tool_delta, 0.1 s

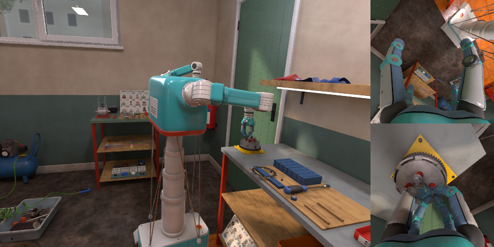R 422 387 1261, 0 100 1, -23 0 97, 6, tips 0 -10 122, 11 0 122, 0 10 122, -11 0 122. L 88 152 1601, 0 100 0, 36 0 -93, 126, tips 0 73 123, 73 0 123, 0 -73 123, -73 0 123. Base. Camera 482, 1 24 97, 100 -3 0

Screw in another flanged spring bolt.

R499500499500500500494t500503498i492500496m500494497r507500496 L501500500 B500500500
